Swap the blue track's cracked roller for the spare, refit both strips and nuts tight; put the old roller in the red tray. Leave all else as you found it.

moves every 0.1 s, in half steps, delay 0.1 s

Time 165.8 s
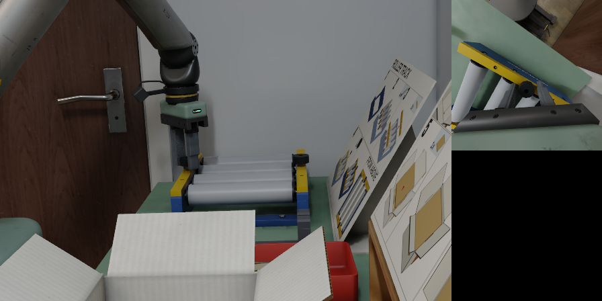C512 R475578589500600500439500580042e443475516

R501500498500384500500
R500500500500384500500e536534474
R500502500500384500500
R500502500500386500500
R499500502498386499500e534540479
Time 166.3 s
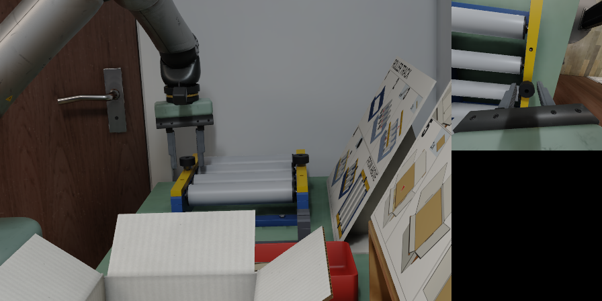C512 R475578588500600500402500480042e453484508

R500500500498384499500
R501500498500384500500
R500500500500384500500e529544480
R500500500500384500500
R500500500500394500460
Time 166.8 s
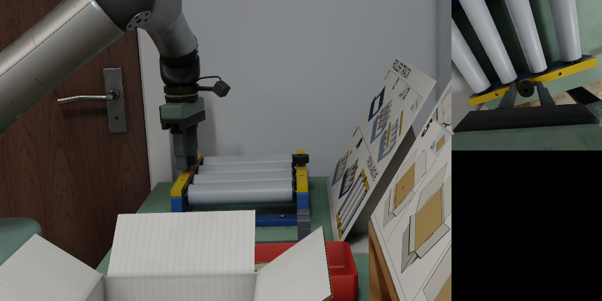C512 R475578589500600500475500403042e462495502

R499500502500434500460e515526492
R499500502500478500467
hold
R500500500500508500500
R500500500500550500500
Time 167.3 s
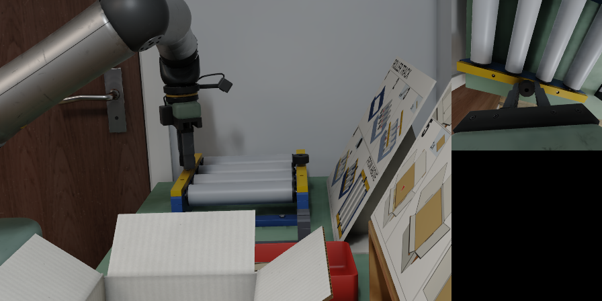C512 R475577589500600500526500403030e465501500

R500502500500594500500e480466510
R500502500500612500500
R501502498500616500500e472458516
R501502498500616500500
R501502498500616500500e471462520
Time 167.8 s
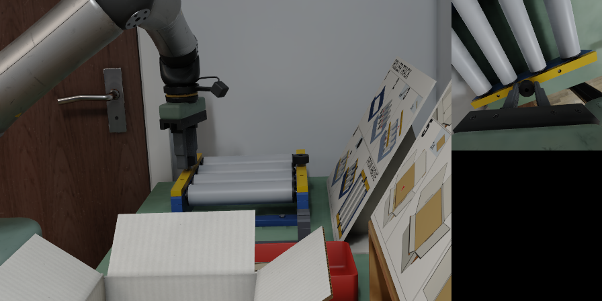C512 R475577589500600500447500415030e460492504

R501502498500616500500
R501502498500616500500
R499502497500616500500e467466525
R499502497500618500500
R499502497500616500500
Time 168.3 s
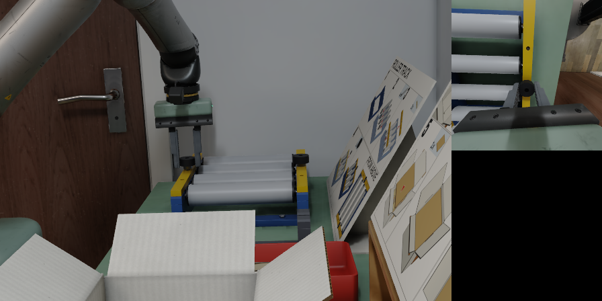C512 R475578589500600500400500510030e451482510

R499502497500616500500e468472528
R499502497499616502500
R499502497499616502500
R498502499499616502500e471480526
R496502499499616502500
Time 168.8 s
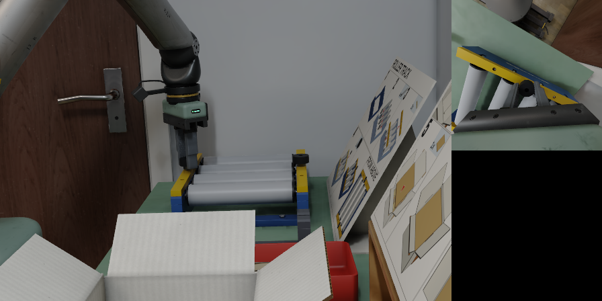C512 R476578589500600500466500594030e441474518

R498502499500616500500
R498502499500616500500e474488523
R498502499500614500500
R498502499500616500500
R497502501500616500500
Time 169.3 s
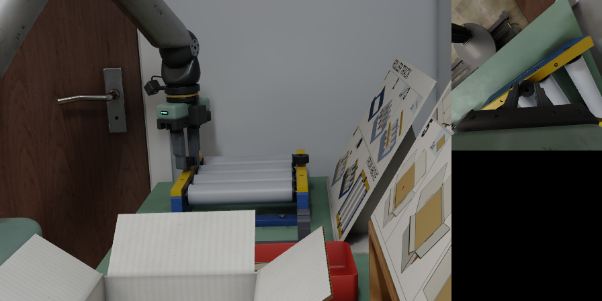C512 R475578588500600500569500572030e434470525

R497502501500616500500
R497502501500616500500e482494517
R499502502500608500500
R499502502500566500500
hold
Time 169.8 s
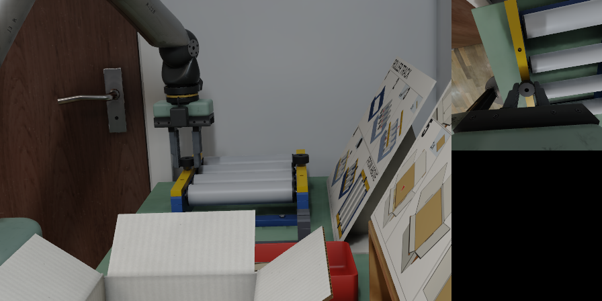C512 R475578588500600500596500471030e428468531

R500500500500502500500
hold
R499500502500500500512
hold
hold
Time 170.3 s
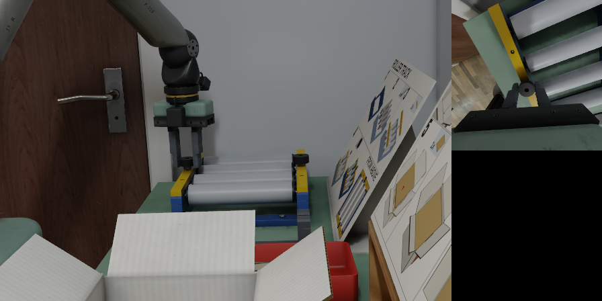C512 R475578589500600500592500462042e427468532

hold
R500500500500490500500
R500502500500450500500
R501502498500406500500
R501500498500388500500
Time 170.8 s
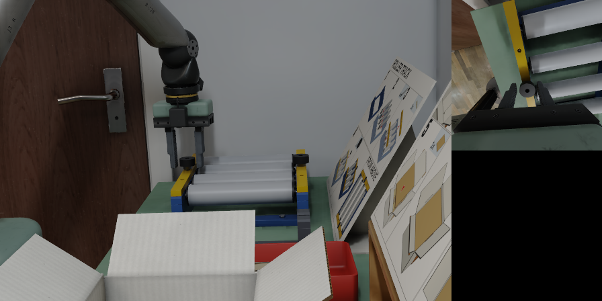C512 R475578589500600500599500488042e428468531

R500500500500384500500e526508472
R500500500500384500500
R501500498499386502500
R499500502499384502500
R502502501500384500500e530514472
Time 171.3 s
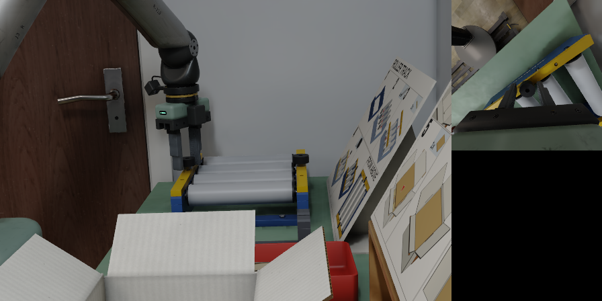C512 R475578589500600500555500584042e434470525

R500500500500384500500
R500500500500386500500
R500500500500384500500
R500500500499384502500e535524469
R500500500499386502500
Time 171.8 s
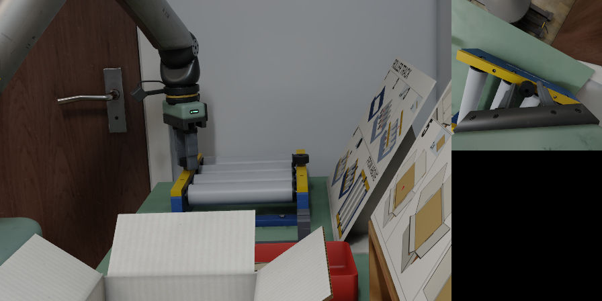C512 R475578589500600500448500586042e442474517

R500502500500386500500
R498500499500384500500e534530471
R500500500500384500500
R502502501500384500500
R499500502500384500500e535538475
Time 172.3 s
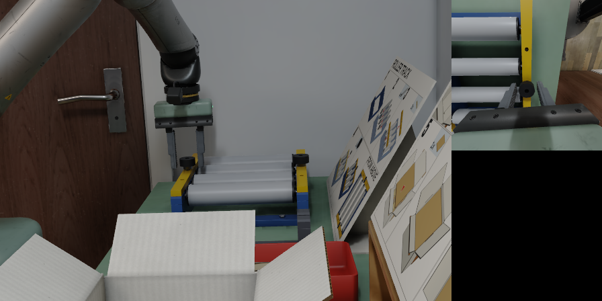C512 R475578588500600500400500492042e452482509

R500500500500384500500
R501502498500386500500e533542477
R500500500500386500500
R500500500500384500500
R498500499500384500500e528544484
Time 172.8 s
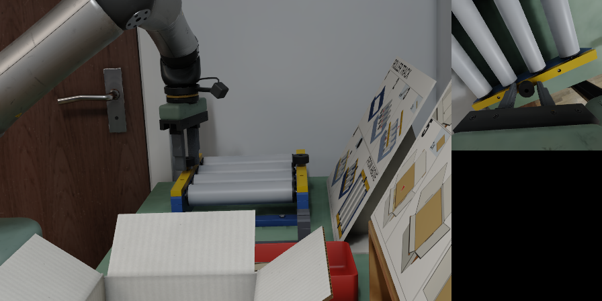C512 R475578589500600500464500407042e461493503

R500502500500392500460
R502502501500434500460
R499500502500478500467
hold
R500500500500510500500
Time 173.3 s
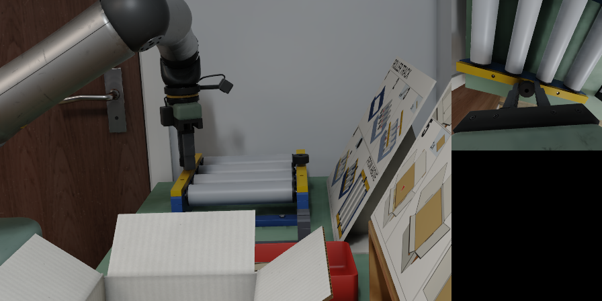C512 R475578589500600500526500404030e465501500

R500500500500550500500e491484503
R500500500500594500500
R500500500500612500500e475460513
R500500500500616500500
R500500500500616500500e471458518
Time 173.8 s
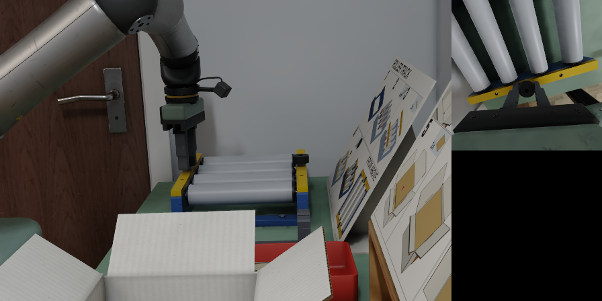C512 R475578589500600500457500410030e462495502

R498500499500616500500
R498500499500616500500
R498500499500616500500e467466523
R498500499500616500500
R498500499500616500500
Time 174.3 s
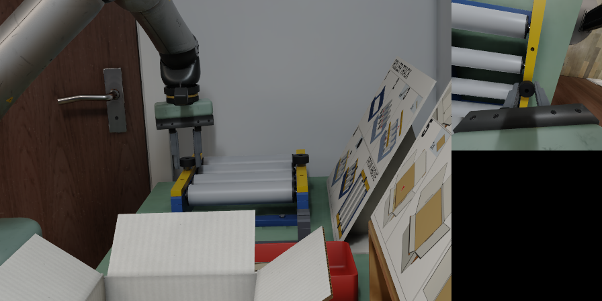C512 R475578589500600500400500499030e453484508

R498500499499614502500e468470528
R498500499499614502500
R498500499500616500500e470476528
R498500499500616500500
R498500499499616502500
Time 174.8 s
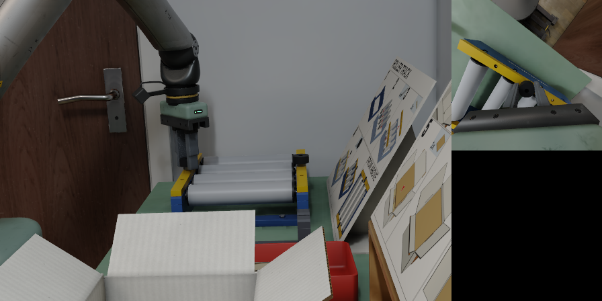C512 R475578589500600500455500589030e443475516

R498500499499616502500
R498500499500616500500e474486523
R498500499500616500500
R498500499500616500500
R498500499500616500500
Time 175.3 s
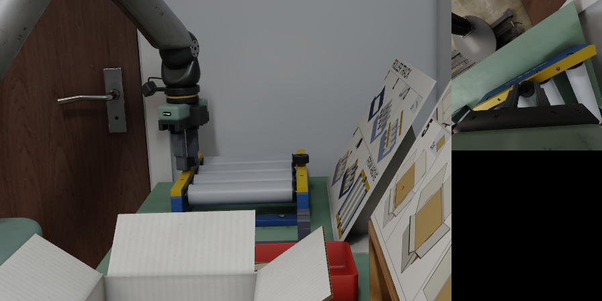C512 R475578589500600500561500579030e435471523

R498500499500614500500
R498500499500616500500e481492521
R500500500500616500500
R500500500500608500500
R500500500500566500500
